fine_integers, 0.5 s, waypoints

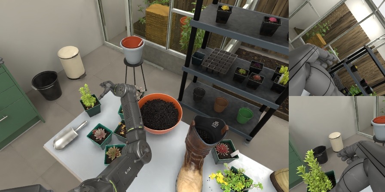R 675 -223 948, 8 80 -59, 99 -10 0, 81, tips 13 -10 103, 18 89 104, 3 90 105, -11 90 102, -24 88 86. L 517 76 1294, -3 -100 8, -99 4 12, 81, tips 13 10 103, 18 -89 104, 3 -89 105, -11 -90 102, -24 -88 86. Camera -46 -358 1672, 66 -10 -74, -15 -99 -1
67490,-22329,94835,-17527,-15788,-8886,8060,1256,-1043,10326,1773,8905,10425,333,8966,10526,-1053,8996,10216,-2362,8789,8573,51724,7552,129368,11787,-10784,11326,8060,1264,1029,10332,1775,-8898,10428,336,-8947,10526,-1057,-9014,10208,-2363,-8787,8575

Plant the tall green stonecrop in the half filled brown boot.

70879,-18306,93962,-16311,-17148,-8027,7312,1272,-34,10512,1764,8213,10526,333,8466,10526,-1053,8496,10216,-2362,8489,8773,51710,7532,129373,11778,-10788,11339,8060,1264,1029,10332,1775,-8898,10427,336,-8947,10526,-1057,-9014,10208,-2363,-8787,8575
